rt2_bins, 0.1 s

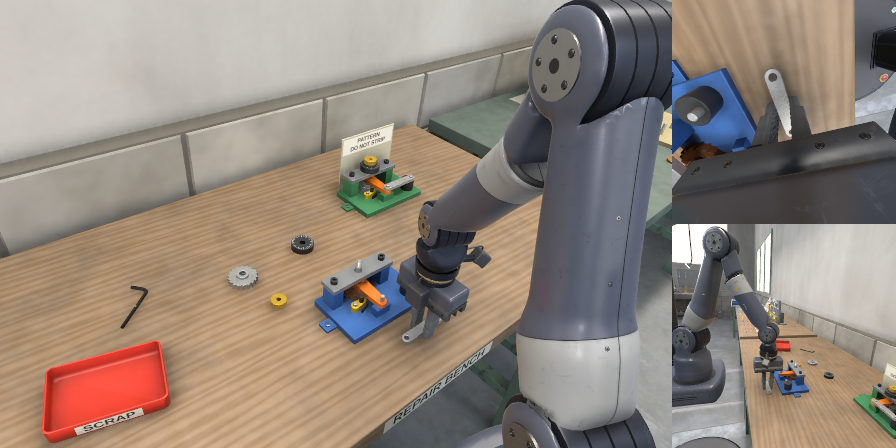R 355 -120 12, 0 0 -100, -100 -3 0, 17. Base. Camera 14 365 641, 63 -51 -59, -60 -80 5

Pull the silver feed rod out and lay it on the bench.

0 128 128 128 128 128 128 186 128 128 128
